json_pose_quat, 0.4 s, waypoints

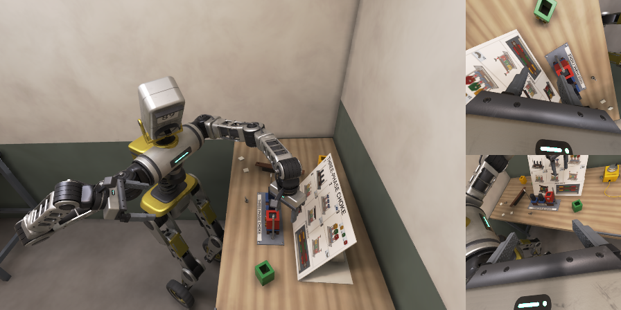R 245 -265 395, 38 72 -58, 83 -54 -13, 110. L 565 28 237, -1 0 -100, -97 23 1, 59. Base. Camera 807 -523 988, -49 60 -63, 81 58 -8
{"right": {"position": [0.245, -0.265, 0.395], "rotation": [0.265, -0.795, -0.398, -0.373], "gripper": 0.110}, "left": {"position": [0.565, 0.028, 0.237], "rotation": [0.002, 0.620, -0.784, -0.002], "gripper": 0.059}, "base": [0.000, 0.000, 0.000]}

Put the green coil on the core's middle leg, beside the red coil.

{"right": {"position": [0.245, -0.264, 0.395], "rotation": [0.265, -0.795, -0.398, -0.372]}, "left": {"position": [0.565, 0.030, 0.237], "rotation": [0.002, 0.620, -0.784, -0.001]}, "base": [0.000, 0.000, -0.166]}
